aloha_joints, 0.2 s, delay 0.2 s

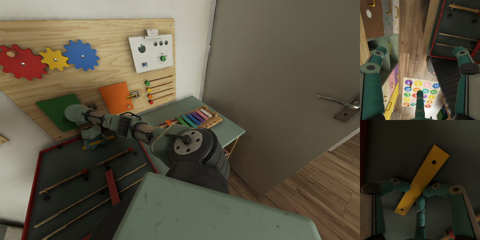R joints 61 28 -37 46 85 -118 -95, 626 -381 5, 1 0 -100, -74 68 0, 24, tips 0 -30 132, 10 9 130, -13 9 130. L joints 113 19 -103 70 -105 113 -78, 578 117 291, 0 0 -100, 0 -100 0, 142, tips 0 82 147, 71 -41 147, -71 -41 147. Torso joints 247. Base. Head -75 41. Camera 49 -82 590, 20 -72 -66, -96 -27 0
[1.976, 0.333, -1.802, 1.222, -1.834, 1.975, -1.365, 1.00, 0.000, 0.082, 0.147, 0.071, -0.041, 0.147, -0.071, -0.041, 0.147, 1.068, 0.493, -0.638, 0.803, 1.484, -2.061, -1.654, 0.17, 0.000, -0.030, 0.132, 0.010, 0.009, 0.130, -0.013, 0.009, 0.130, 0.247, 0.000, 0.000, 0.000, -1.301, 0.723]

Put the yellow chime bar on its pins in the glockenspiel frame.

[1.977, 0.334, -1.802, 1.225, -1.834, 1.975, -1.363, 1.00, 0.000, 0.082, 0.147, 0.071, -0.041, 0.147, -0.071, -0.041, 0.147, 1.103, 0.561, -0.622, 0.976, 1.693, -2.322, -1.428, 0.06, 0.000, -0.025, 0.130, 0.007, 0.004, 0.127, -0.010, 0.006, 0.128, 0.247, 0.000, 0.000, 0.000, -1.299, 0.724]
